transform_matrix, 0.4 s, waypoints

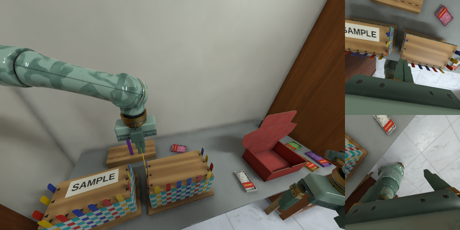R 357 -282 1037, 0 0 -100, 0 -100 0, 110. L 369 209 1093, 0 0 -100, 53 -85 0, 0. Base. Camera 146 27 1409, 80 25 -55, 30 -95 0
right matrix: 1.000 0.001 -0.003 0.357 0.001 -1.000 0.000 -0.282 -0.003 0.000 -1.000 1.037; gripper: 0.110
left matrix: 0.850 0.527 -0.003 0.369 0.527 -0.850 0.002 0.209 -0.002 -0.003 -1.000 1.093; gripper: 0.000
base: 0.000 0.000 0.000

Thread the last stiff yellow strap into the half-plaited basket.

right matrix: 1.000 0.001 -0.003 0.357 0.001 -1.000 0.000 -0.281 -0.003 0.000 -1.000 1.037
left matrix: 0.850 0.527 -0.004 0.368 0.527 -0.850 0.000 0.208 -0.003 -0.002 -1.000 1.090
